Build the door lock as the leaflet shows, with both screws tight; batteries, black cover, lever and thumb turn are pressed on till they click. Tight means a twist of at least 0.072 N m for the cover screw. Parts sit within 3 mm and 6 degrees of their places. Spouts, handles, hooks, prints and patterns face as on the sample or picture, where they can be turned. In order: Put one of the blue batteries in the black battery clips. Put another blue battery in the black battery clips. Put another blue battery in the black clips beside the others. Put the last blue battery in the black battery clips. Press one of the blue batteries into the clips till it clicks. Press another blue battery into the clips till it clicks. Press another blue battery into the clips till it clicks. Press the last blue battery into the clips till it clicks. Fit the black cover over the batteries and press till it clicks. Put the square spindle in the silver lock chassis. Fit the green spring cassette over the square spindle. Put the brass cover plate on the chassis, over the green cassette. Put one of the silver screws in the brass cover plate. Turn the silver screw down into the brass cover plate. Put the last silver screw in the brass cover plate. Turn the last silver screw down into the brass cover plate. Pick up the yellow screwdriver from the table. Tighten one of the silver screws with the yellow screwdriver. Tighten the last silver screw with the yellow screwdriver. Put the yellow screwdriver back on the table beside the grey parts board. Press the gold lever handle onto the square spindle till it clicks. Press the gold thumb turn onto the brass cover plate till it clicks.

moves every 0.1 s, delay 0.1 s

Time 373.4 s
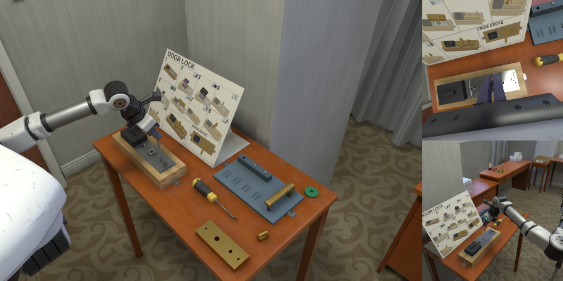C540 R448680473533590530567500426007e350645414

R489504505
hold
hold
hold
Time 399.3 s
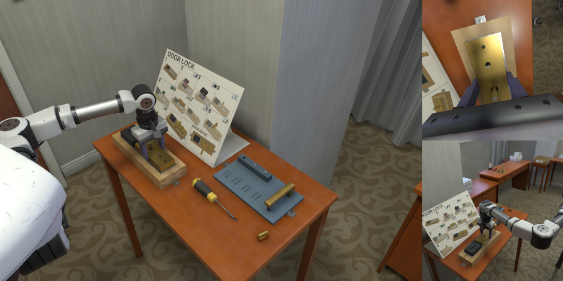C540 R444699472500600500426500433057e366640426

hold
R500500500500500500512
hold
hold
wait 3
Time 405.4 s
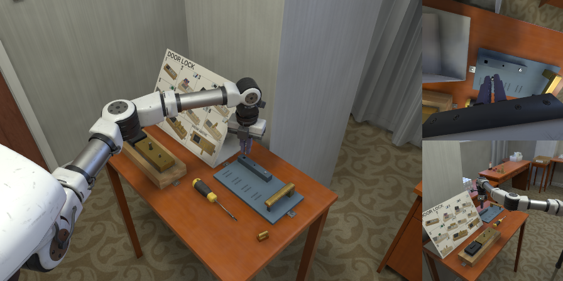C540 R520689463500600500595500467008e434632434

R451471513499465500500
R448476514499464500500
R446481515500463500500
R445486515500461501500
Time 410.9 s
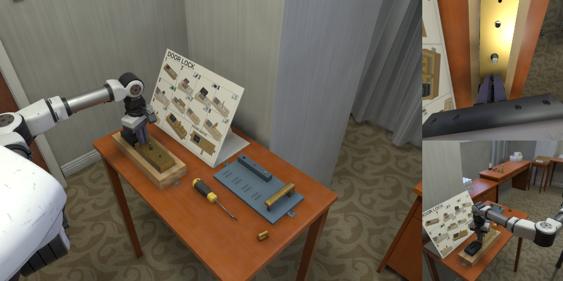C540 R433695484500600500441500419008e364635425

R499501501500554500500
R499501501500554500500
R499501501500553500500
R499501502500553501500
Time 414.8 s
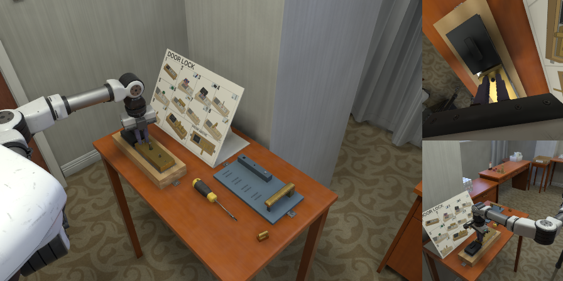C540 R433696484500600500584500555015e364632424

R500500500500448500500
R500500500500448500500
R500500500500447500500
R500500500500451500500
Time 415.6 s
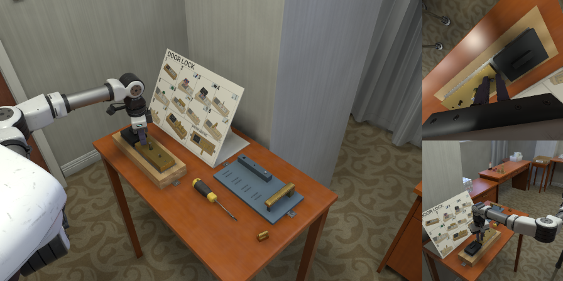C540 R433696484499600500473500596015e365630424

R500499500500501500485
R501499499
R501499499500505500500
R500500500500512500500
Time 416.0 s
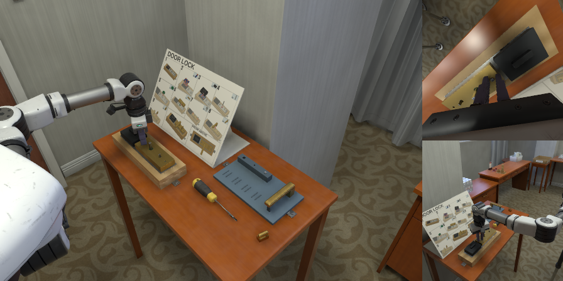C540 R433695484499600500475500597015e365630424

R500500500500528500500
R500500500500543500500
R500500500500551500500
R500500501500552500500
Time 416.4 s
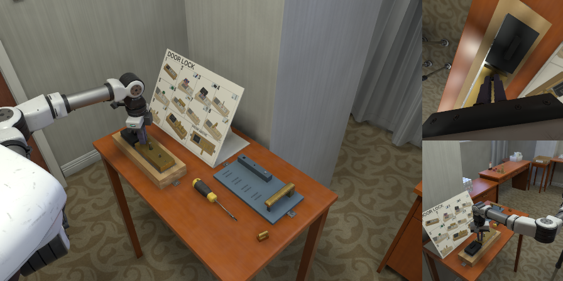C540 R433695484500600500523500597007e364631424

R500500501500553500500
R500500501500553500500e499506500
R500500501500552500500
R500500501500552500500
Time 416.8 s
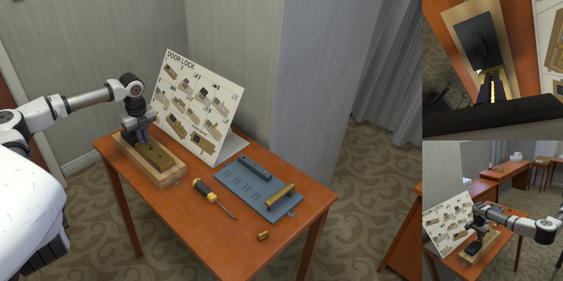C540 R433695484500600500585500552007e364632424

R500500501500553500500
R500500501501553500500
R500500501501552500500
R500500501500552501500
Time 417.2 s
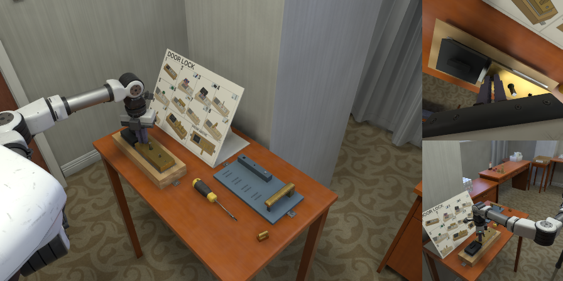C540 R433695484500600500597500476007e364634424

R500500501500553501500
R500500501500553500500
R500500501500552500500
R500500501500552500500
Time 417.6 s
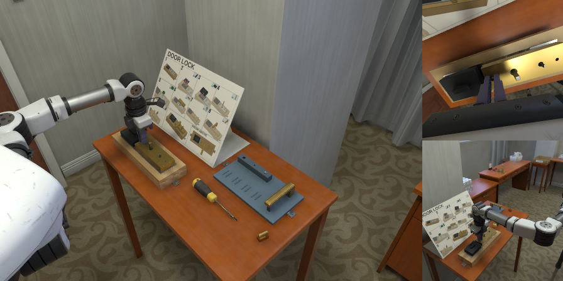C540 R433696484499600500552500414007e364634425

R500499501500553500500
R500499501500553500500
R500499501500552500500
R500499501500552500500
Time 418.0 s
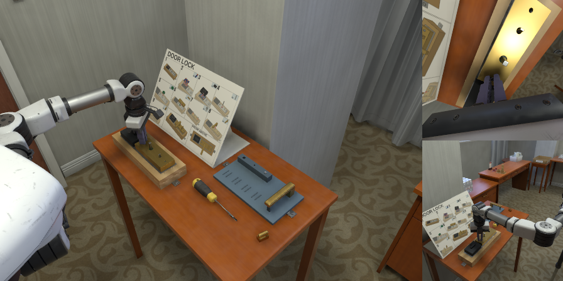C540 R433696484499600500476500403007e364635425

R500499501500553500500
R500499501500553500500
R500499501500552500500
R500499501500552500500
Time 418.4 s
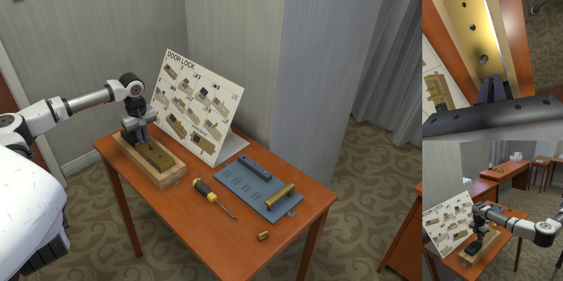C540 R433696484499600500414499449007e364636425

R500499500500553500500
R500499500500553500500
R500499500500552500500
R500499501500549500500
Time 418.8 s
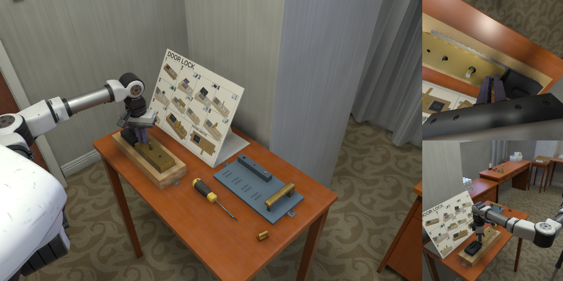C540 R433696484500600500403500525007e364636425

R500499501500531500500
hold
hold
hold
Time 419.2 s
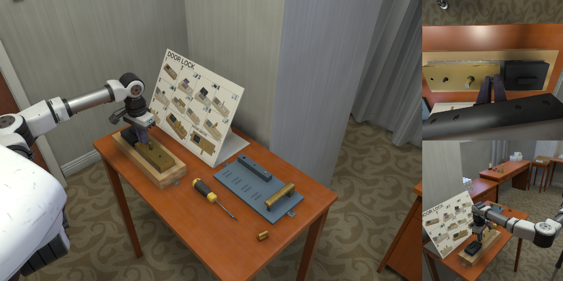C540 R433696484499600500419500559007e364636425

R500499500500499500510
R500499500500498500507
R500499500501495500500
R500499501501488500500
R500499500500472500500e500502500
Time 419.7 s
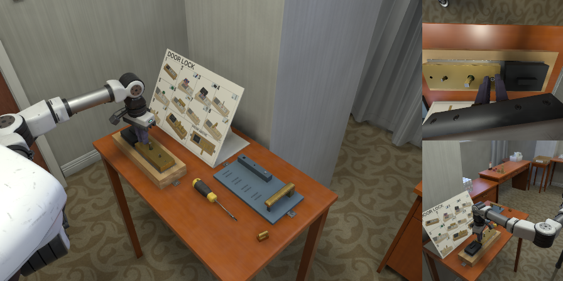C540 R433695484499600500416499554017e364636425

R500501500500456500500
R500501500500449500500
R500500500500448499500
R500500500500447499500
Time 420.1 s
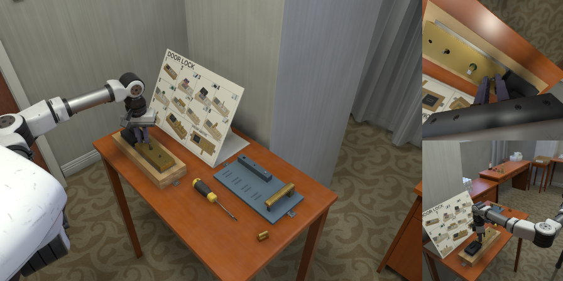C540 R433695484499600500400499492014e364636425

R500500500500447500500e500500500
R500500500500448500500
R500500500500448500500
R500500500500447500500
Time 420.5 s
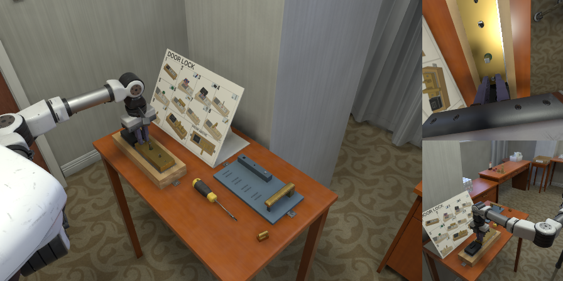C540 R433695484500600500435500424014e364636425

R500500500500447500500
R500500500500447500500e500500500
R500500500501447500500
R500500500501448500500
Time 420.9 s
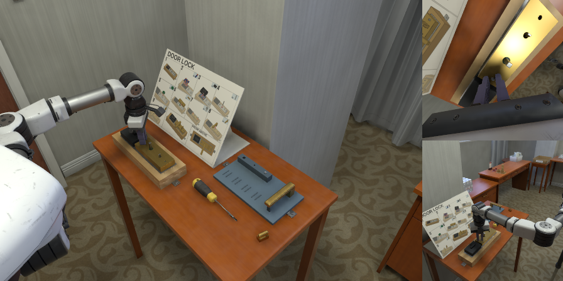C540 R433695484499600500509500400014e364635425

R500500500500448499500
R500500500500447499500
R500500500500447500500e500500500
R500500500500448500500
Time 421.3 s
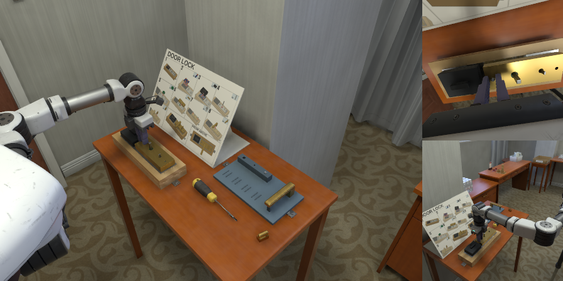C540 R433695484500600500577500436014e364634425

R500500500500448500500
R500500500500447500500
R500500500500447500500
R500500500500447500500
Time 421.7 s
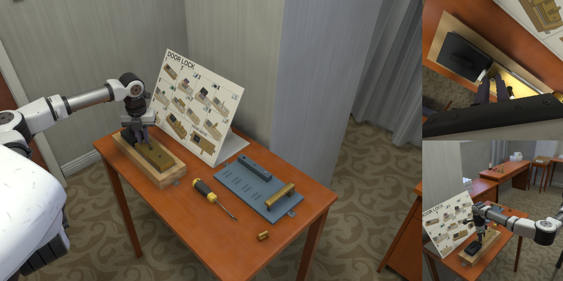C540 R433695484500600500600500510014e364633425

R500500500500447500500e500501500
R500500500501448500500
R500500500500448500500
R500500500500447500500
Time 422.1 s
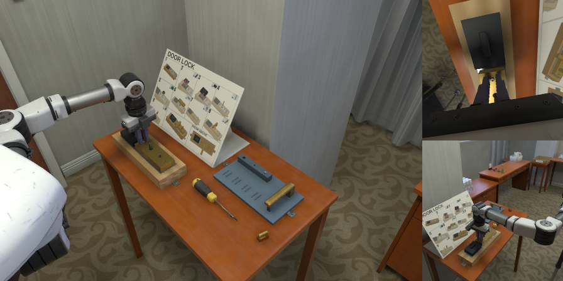C540 R433695484499600501564500577014e364633425

R500500500500447500500
R500500500500448500500
R500500500500451500500
R500500499500469500500
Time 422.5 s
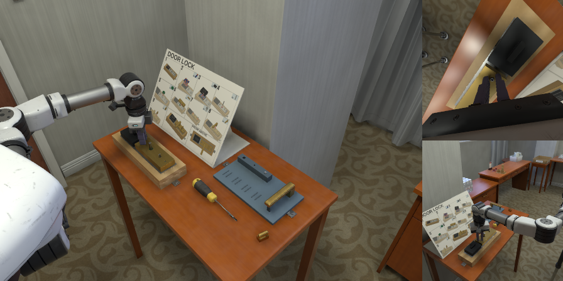C540 R433695484499600500490500600014e365631424

R500500499500489500500
R500500500
hold
R500500500500500500485
R500500500500501500500
R500501500500502500500
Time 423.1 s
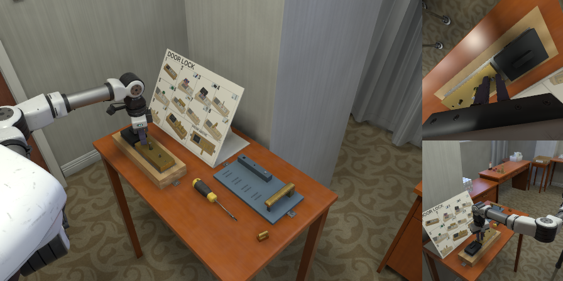C540 R433695484499600500472500596014e365630424

R500501500500505500500
R500500500500511500500
R500500500500528500500
R500500500500544500500
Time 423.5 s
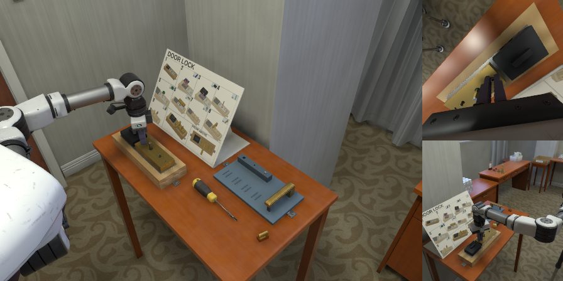C540 R433696484499600500481500598007e365630424

R500500501500551500500
R500500501500552500500e499506500
R500500501500553500500
R500500500500553500500
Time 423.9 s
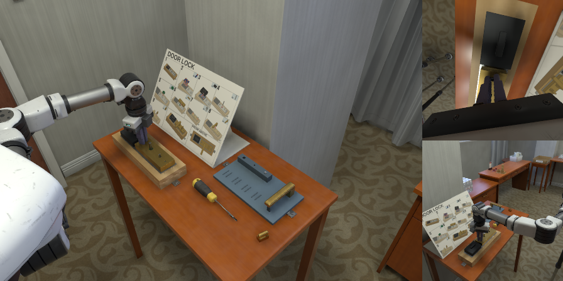C540 R433696484499600500550500587007e364632425

R500500500500552500500
R500500500500552500500
R500500501500553500500
R500500501500553500500
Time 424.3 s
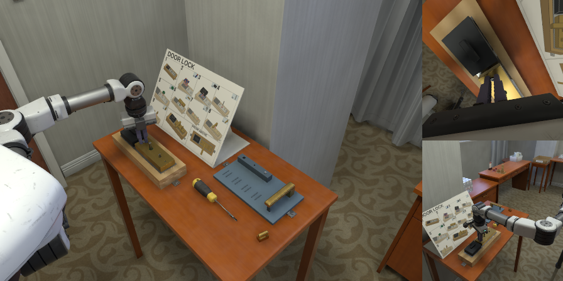C540 R433696484499600500597501526007e364633425

R500500500500553500500
R500500500500552500500
R500500500500552500500
R500500501500553500500
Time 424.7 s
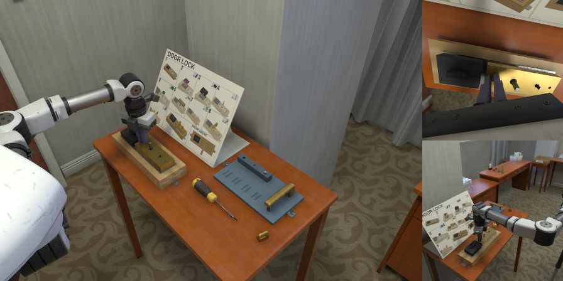C540 R433696484500600500586501450007e364634425

R500500501500553500500
R500499501500553500500
R500499501500553500500
R500499501500552500500
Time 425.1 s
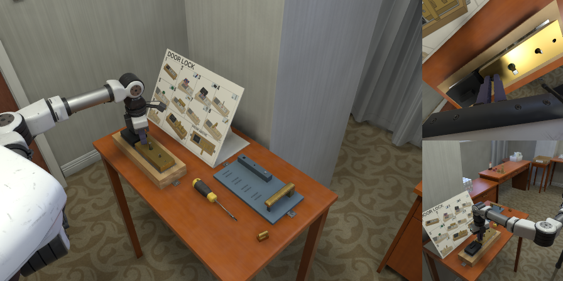C540 R433696484500600500525500403007e364635425

R500499501500552500500
R500499501500553500500
R500499501500553500500
R500499501500552500500
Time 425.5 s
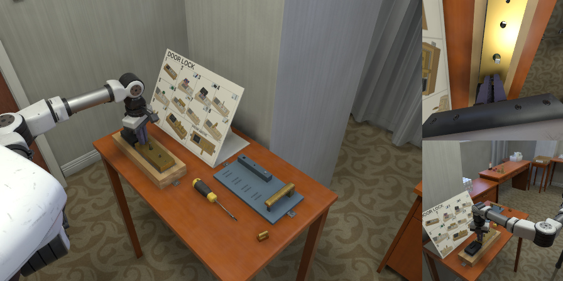C540 R433696484500600500449500414007e364636425

R500499501501552500500
R500499501501553500500
R500499501500553500500
R500499501500552500500
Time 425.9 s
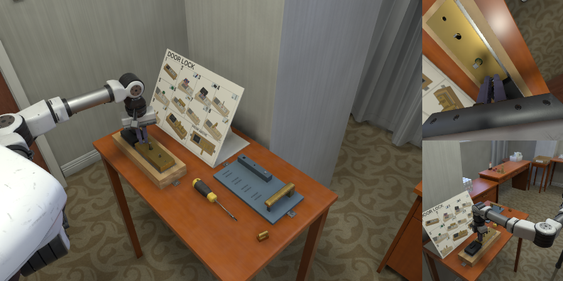C540 R433696484500600500403500476007e364636425

R500499501500552500500
R500499501500549500500
R500499501501531500500
R500499501501511500500
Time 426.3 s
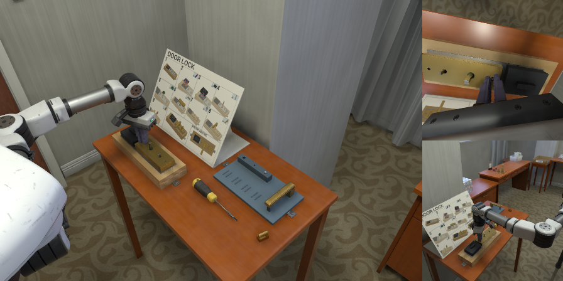C540 R433696484499600499413500550007e364637425

hold
R500499501500500500500
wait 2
R500499501501499500510
R500499501501498500507
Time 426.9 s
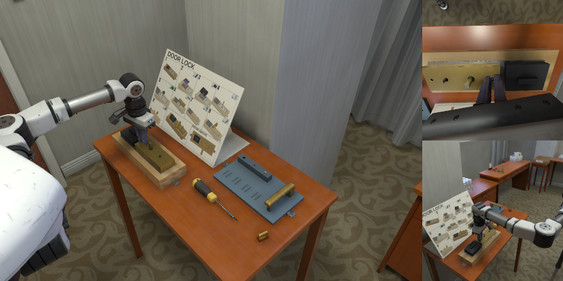C540 R433696484499600500419500559007e364637425

R500499501500494500500
R500499501500487500500
R501500500500472500500e500502500
R500500500500456500500
